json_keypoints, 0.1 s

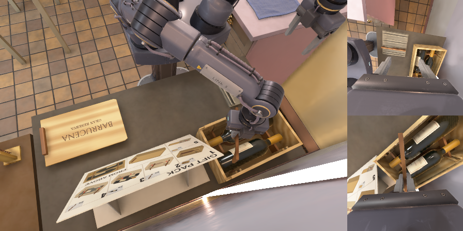R 603 -2 990, 6 -1 -100, 47 88 2, 8. L 422 249 1156, 0 0 -100, 100 7 0, 76. Base. Camera 721 -296 1625, -36 17 -92, 34 94 4
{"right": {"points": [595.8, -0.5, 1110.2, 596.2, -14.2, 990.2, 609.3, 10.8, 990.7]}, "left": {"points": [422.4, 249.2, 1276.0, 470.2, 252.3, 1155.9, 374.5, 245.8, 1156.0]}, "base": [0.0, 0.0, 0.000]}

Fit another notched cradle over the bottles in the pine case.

{"right": {"points": [607.5, -10.2, 1103.4, 612.3, -20.3, 983.5, 618.4, -1.3, 983.8]}, "left": {"points": [422.4, 249.6, 1275.9, 470.1, 252.6, 1155.8, 374.4, 246.1, 1155.9]}, "base": [0.0, 0.1, 0.000]}
